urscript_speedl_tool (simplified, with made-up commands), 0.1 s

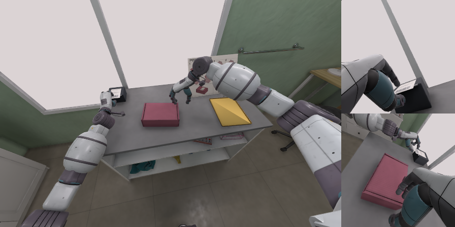R 69 500 543, 12 99 -2, -98 12 16, 57, tips 22 19 153, 30 97 154, 5 96 154. L -416 546 627, -14 62 77, 31 77 -56, 14, tips 21 -34 154, 23 -82 155, 9 -55 93. Base. Head -8 49. Camera 634, 0 75 66, 100 0 0

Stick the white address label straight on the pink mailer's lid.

right: speedl(in_tool([0.000, 0.000, 0.000, 0.00, 0.00, 0.00]), a=5)
right: rq_move(134)
right: set_thumb([0.000, 0.000, 0.000])
right: set_index([0.000, 0.000, 0.000])
right: set_middle([0.000, 0.000, 0.000])
left: speedl(in_tool([0.005, -0.023, 0.032, 0.00, 0.00, 0.00]), a=5)
left: rq_move(226)
left: set_thumb([0.000, 0.000, 0.000])
left: set_index([0.000, 0.000, 0.000])
left: set_middle([0.000, 0.000, 0.000])
set_base([0.000, 0.000, 0.00])
set_head([0.00, 0.00])
